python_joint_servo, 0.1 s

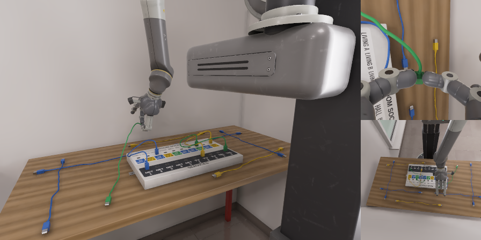R joints -24 55 -21 115 -26 -32 68, 670 80 163, 55 13 -83, 83 -17 53, 7, tips 0 -18 159, 30 94 176, 0 12 160, -30 95 176. Torso joints 971. Base. Camera -217 405 404, 83 -50 -23, -52 -85 -1
arm.servo_j([-0.422, 0.954, -0.365, 1.999, -0.455, -0.551, 1.192])
arm.gripper.move(0.007)
arm.move_thumb(0.000, -0.018, 0.159)
arm.move_index(0.030, 0.094, 0.176)
arm.move_middle(0.000, 0.012, 0.160)
arm.move_ring(-0.030, 0.095, 0.176)
torso.move(0.971)
base.move(0.000, 0.000, 0.000)

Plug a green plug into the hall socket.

arm.servo_j([-0.414, 0.954, -0.366, 2.104, -0.180, -0.651, 1.249])
arm.gripper.move(0.000)
arm.move_thumb(0.000, 0.001, 0.147)
arm.move_middle(0.000, -0.015, 0.141)
